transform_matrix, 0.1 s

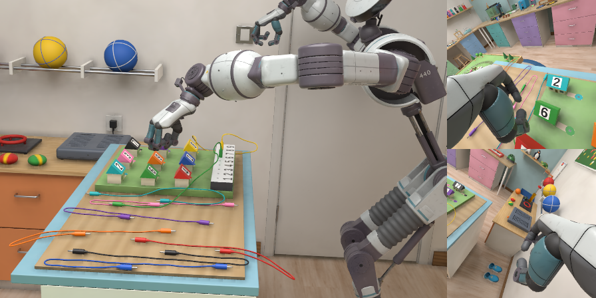R 523 -457 401, 0 1 -100, 100 0 0, 8, tips 24 38 133, 27 78 136, 8 54 93. L 802 399 156, 11 -10 -99, -59 -81 1, 8, tips 24 -38 134, 26 -78 135, 9 -54 93. Base. Camera 457 2134 688, 8 -96 -28, -99 -10 5
right matrix: 0.000 1.000 -0.005 0.523 1.000 0.000 0.005 -0.457 0.005 -0.005 -1.000 0.401; gripper: 0.008; thumb: 0.024 0.038 0.133; index: 0.027 0.078 0.136; middle: 0.008 0.054 0.093
left matrix: 0.801 -0.588 0.114 0.802 -0.580 -0.809 -0.099 0.399 0.150 0.013 -0.989 0.156; gripper: 0.008; thumb: 0.024 -0.038 0.134; index: 0.026 -0.078 0.135; middle: 0.009 -0.054 0.093
base: 0.000 0.000 0.000

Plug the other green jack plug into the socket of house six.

right thumb: 0.024 0.039 0.133; middle: 0.008 0.054 0.092
left matrix: 0.870 -0.454 0.192 0.817 -0.441 -0.891 -0.109 0.420 0.220 0.010 -0.975 0.153; index: 0.027 -0.078 0.135
